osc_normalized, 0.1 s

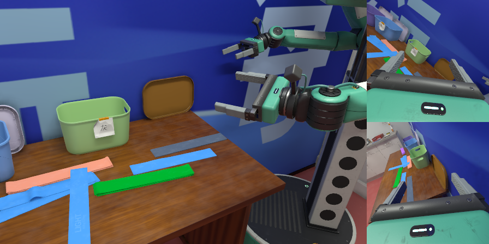R 403 -20 271, 79 54 -29, 53 -84 -12, 110. L 352 538 330, 95 -30 -7, -26 -90 35, 110. Camera 313 1194 593, 20 -86 -48, -97 -25 5

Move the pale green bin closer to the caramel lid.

[-0.001, 0.000, -0.055, 0.000, 0.000, 0.000, -1.00, 0.002, 0.005, -0.055, 0.000, 0.000, 0.000, -1.00]
